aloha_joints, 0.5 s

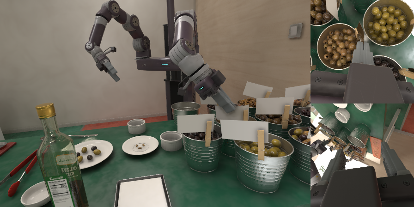R joints 3 32 22 96 62 56 -14, 456 -45 270, -3 73 -68, -61 -55 -57, 72. L joints 25 73 5 45 134 -62 -92, 520 559 195, -22 60 -77, 97 5 -24, 1. Torso joints 769. Camera 1052 690 376, -75 -60 -29, -61 79 -7
[0.436, 1.268, 0.095, 0.784, 2.343, -1.090, -1.614, 0.01, 0.051, 0.567, 0.380, 1.671, 1.075, 0.977, -0.251, 0.77, 0.769]

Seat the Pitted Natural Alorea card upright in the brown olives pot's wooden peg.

[0.455, 1.243, 0.095, 0.803, 2.386, -1.062, -1.647, 0.00, 0.051, 0.567, 0.380, 1.671, 1.076, 0.977, -0.251, 0.77, 0.769]
